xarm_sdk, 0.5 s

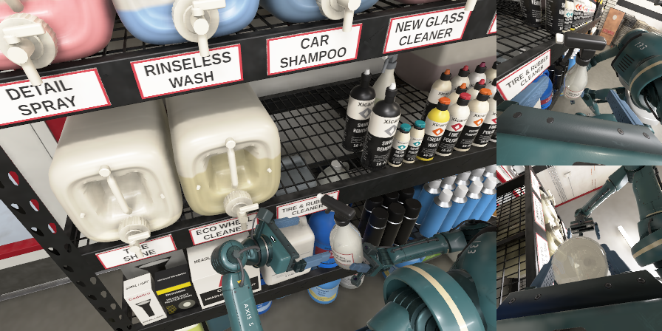R 303 219 776, -9 76 64, -99 -15 4, 77. L 280 349 940, 17 -93 -31, -98 -20 5, 110. Camera -114 564 1552, 74 -16 -65, -27 -96 -7
right.set_servo_cartesian([303.1, 219.0, 776.1, 3.9, 49.9, 101.8])
right.set_gripper_position(593)
left.set_servo_cartesian([280.4, 349.0, 940.3, 171.3, -71.4, -70.5])
left.set_gripper_position(850)

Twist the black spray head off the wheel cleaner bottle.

right.set_servo_cartesian([304.6, 219.1, 775.2, -0.8, 50.3, 87.9])
right.set_gripper_position(516)
left.set_servo_cartesian([279.6, 357.5, 984.8, 186.5, -54.9, -93.9])
